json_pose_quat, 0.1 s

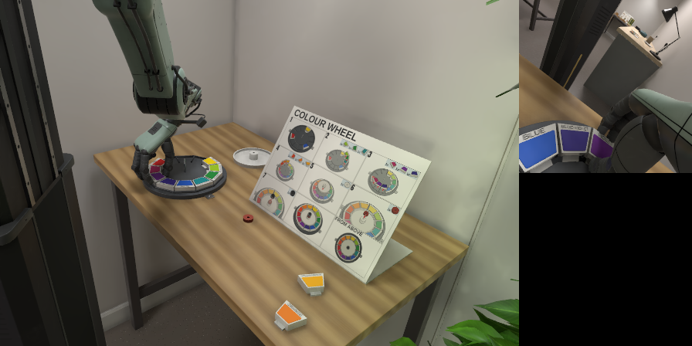R 13 480 39, -1 0 -100, -80 -60 1, 35, tips 21 27 149, 31 81 151, 8 81 150, -14 52 67. Base. Camera 239 -565 615, 7 88 -47, 100 -5 5
{"arm": {"position": [0.013, 0.480, 0.039], "rotation": [0.003, 0.896, -0.445, -0.006], "gripper": 0.035, "thumb": [0.021, 0.027, 0.149], "index": [0.031, 0.081, 0.151], "middle": [0.008, 0.081, 0.150], "ring": [-0.014, 0.052, 0.067]}, "base": [0.000, 0.000, 0.000]}

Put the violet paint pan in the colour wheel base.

{"arm": {"position": [0.013, 0.480, 0.037], "rotation": [0.006, 0.896, -0.445, -0.008], "gripper": 0.033, "thumb": [0.021, 0.026, 0.149], "index": [0.031, 0.082, 0.151], "middle": [0.008, 0.082, 0.150]}}
